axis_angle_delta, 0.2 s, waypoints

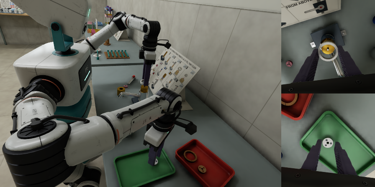R 447 -307 36, 0 0 -100, -61 -79 -1, 34. L 428 61 163, 0 0 -100, 4 -100 0, 50. Base. Camera 329 -649 530, 10 84 -53, 99 -6 9

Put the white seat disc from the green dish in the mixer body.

right position: 0.1 0.1 -0.5
left position: 0.0 0.0 -1.6; rotation: 0.47 0.84 0.27 0.1; gripper: 4.0
base: 0.0 0.0 0.0
